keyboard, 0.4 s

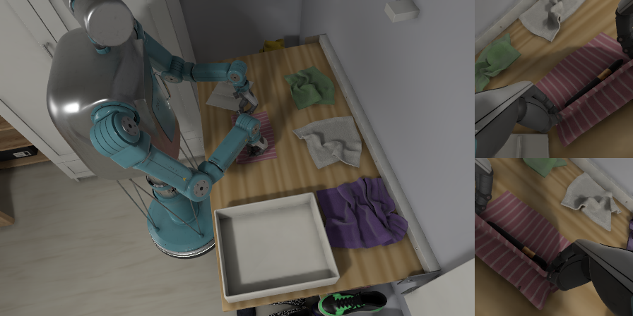R -65 1097 733, -50 86 3, 86 50 12, 0, tips 14 45 122, 21 54 125, 4 55 124. L -93 1098 935, -48 86 -17, -86 -50 -12, 0, tips 17 -46 122, 17 -58 125, 5 -51 123. Base. Camera 1915, -9 84 54, 99 11 0

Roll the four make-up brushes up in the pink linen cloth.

R> f1 L> f1
